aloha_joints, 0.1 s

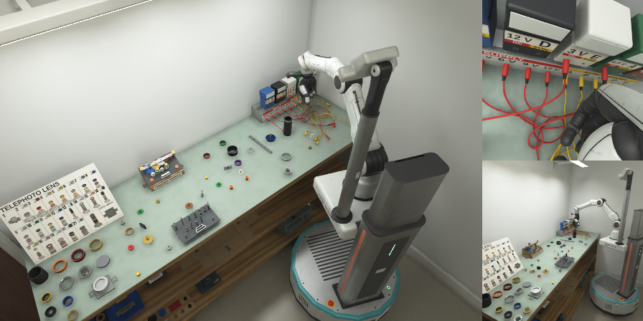R joints -3 42 69 -31 76 -7, 704 18 936, -52 -4 -85, 84 -19 -51, 6, tips 25 47 154, 25 87 157, 9 62 105, -14 57 93, -30 55 84. Torso joints 515. Base. Camera -741 688 2110, 69 -11 -72, -23 -97 -7
[-0.048, 0.730, 1.210, -0.539, 1.326, -0.116, 0.04, 0.025, 0.047, 0.154, 0.025, 0.087, 0.157, 0.009, 0.062, 0.105, -0.014, 0.057, 0.093, -0.030, 0.055, 0.084, 0.515, 0.000, 0.000, 0.000]

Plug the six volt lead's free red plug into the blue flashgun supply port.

[-0.020, 0.749, 1.204, -0.462, 1.379, -0.471, 0.04, 0.024, 0.047, 0.154, 0.025, 0.086, 0.157, 0.009, 0.062, 0.105, -0.014, 0.057, 0.094, -0.030, 0.056, 0.084, 0.515, 0.000, 0.000, 0.000]
